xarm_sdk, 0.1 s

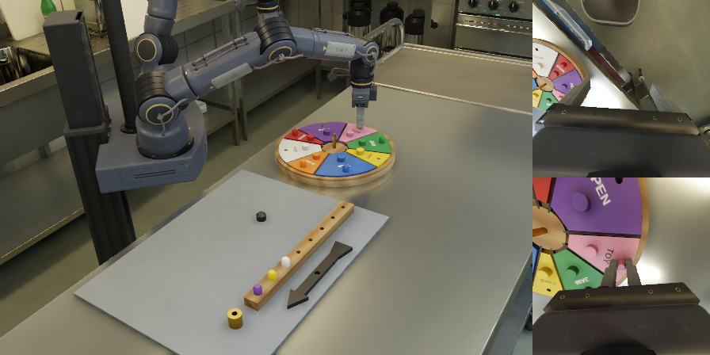R 642 -110 897, 0 0 -100, 37 93 0, 17. L 413 114 1078, 0 0 -100, 0 100 0, 110. Base. Camera 147 -1597 1666, 11 85 -52, 98 -17 -6
right.set_servo_cartesian([642.1, -109.7, 897.2, -180.0, 0.1, 158.5])
right.set_gripper_position(129)
left.set_servo_cartesian([413.1, 113.8, 1078.0, 180.0, -0.1, 180.0])
left.set_gripper_position(850)
base.move(0.0, 0.0, 0.0)

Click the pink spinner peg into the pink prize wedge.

right.set_servo_cartesian([641.9, -109.9, 888.5, -180.1, 0.1, 158.5])
right.set_gripper_position(0)
left.set_servo_cartesian([412.9, 113.9, 1078.1, 179.9, 0.0, 180.0])
